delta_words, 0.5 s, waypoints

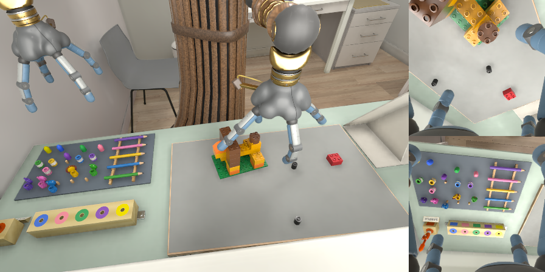R -438 326 566, 0 100 0, 83 0 -56, 195, tips 0 -110 179, 109 0 179, 0 109 179, -109 0 179. L 149 444 420, -1 100 0, -26 0 96, 141, tips 0 85 179, 146 0 158, 0 -75 179, -146 0 157. Base. Camera 595, -6 71 70, 100 9 0

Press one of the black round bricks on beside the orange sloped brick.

R right 0 L right 49 down 11 near 3 tipaway 0 close 36t500483500i499500500m500522500r501500501 B500500500
